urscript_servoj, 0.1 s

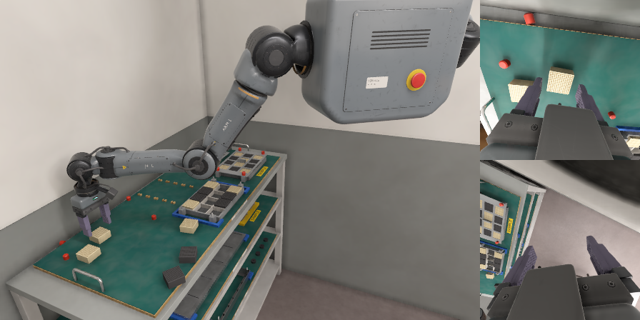R joints 121 22 -123 84 -73 30 149, 560 -173 399, 0 0 -100, 0 -100 0, 94. L joints 9 26 70 64 25 -91 -45, 174 770 61, 0 0 -100, 78 -62 0, 63. Torso joints 536. Base. Camera -725 455 656, 90 -15 -41, -18 -98 -3
servoj([2.1117, 0.3824, -2.1415, 1.4721, -1.2732, 0.5299, 2.5953]) # right
rq_move(0) # right
servoj([0.1535, 0.4592, 1.2166, 1.1101, 0.4337, -1.5957, -0.7900]) # left
rq_move(83) # left
set_torso([0.536])
set_base([0.000, 0.000, 0.0000])

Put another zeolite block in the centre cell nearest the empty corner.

servoj([0.1572, 0.4586, 1.2207, 1.0970, 0.4298, -1.5814, -0.7907]) # left
set_base([0.000, 0.000, 0.0005])
